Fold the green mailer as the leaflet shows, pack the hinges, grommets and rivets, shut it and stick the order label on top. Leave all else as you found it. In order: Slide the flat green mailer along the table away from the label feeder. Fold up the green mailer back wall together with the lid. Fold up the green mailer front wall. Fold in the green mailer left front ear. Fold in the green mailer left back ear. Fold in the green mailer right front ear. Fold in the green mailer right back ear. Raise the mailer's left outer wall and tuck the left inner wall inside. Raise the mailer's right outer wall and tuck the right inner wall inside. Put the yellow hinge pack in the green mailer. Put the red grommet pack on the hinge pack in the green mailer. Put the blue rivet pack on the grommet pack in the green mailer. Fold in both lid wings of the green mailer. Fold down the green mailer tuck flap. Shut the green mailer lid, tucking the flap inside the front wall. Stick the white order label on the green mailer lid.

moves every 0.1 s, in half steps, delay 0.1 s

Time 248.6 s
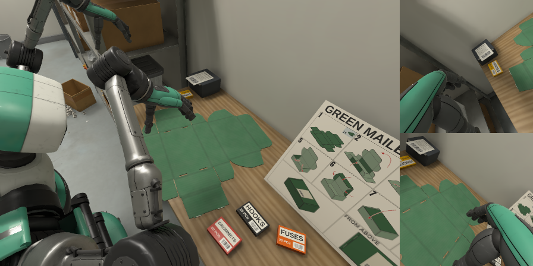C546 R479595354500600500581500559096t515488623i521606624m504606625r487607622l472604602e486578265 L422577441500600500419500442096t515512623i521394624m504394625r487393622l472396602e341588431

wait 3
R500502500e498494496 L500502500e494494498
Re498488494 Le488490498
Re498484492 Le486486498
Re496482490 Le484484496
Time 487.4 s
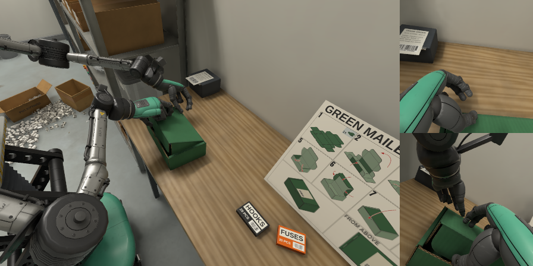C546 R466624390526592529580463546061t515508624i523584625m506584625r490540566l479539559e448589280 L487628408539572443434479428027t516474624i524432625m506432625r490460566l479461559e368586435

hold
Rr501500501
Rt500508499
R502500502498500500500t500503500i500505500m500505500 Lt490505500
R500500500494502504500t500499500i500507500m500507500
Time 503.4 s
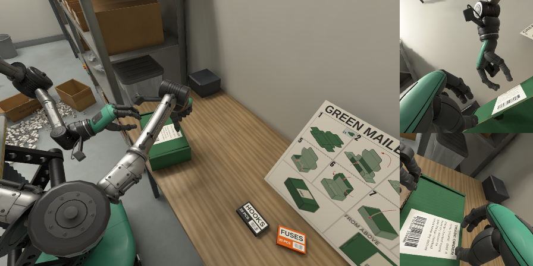C546 R481622381504600500495500600035t515522625i524572625m506572625r490540566l479539560e455577278 L442619387576550542456587476026t514479625i523438625m506438625r490460566l479461560e339606426

R482518488 L447480551t501490499e447466547
R492526496 L466488534
R498528500 L486494516
R500522500
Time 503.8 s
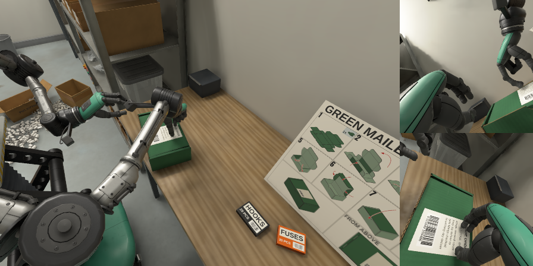C546 R478626379503600500495501600035t515522625i524572625m506572625r490540566l479539560e454578276 L435616394576550542456587476017t515470624i523438625m506438625r490460566l479461560e332602432

R502512498
R502500496
R502486498i500500501
R498476498
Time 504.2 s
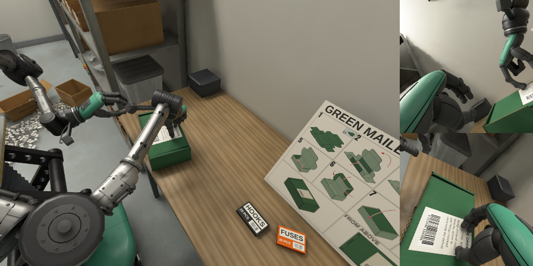C546 R479626379503600500495500600035t515522625i524572625m506572625r490540566l479539560e454579276 L435616394576550542457587476016t515469624i523438625m506438625r490460566l479461560e331601433

R488472494
R476480486
R468492480
R472506482
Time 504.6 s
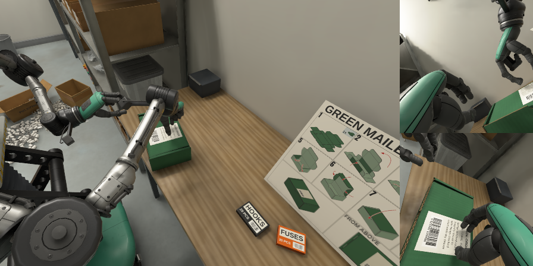C546 R474622377504600500495500600034t515522625i524571626m506572625r490540566l479539560e453577272 L435616394576550542457587476016t515469624i523438625m506438625r490460566l479461560e331601433

R484518490
R494526498e498502494
R498528500
R500522500
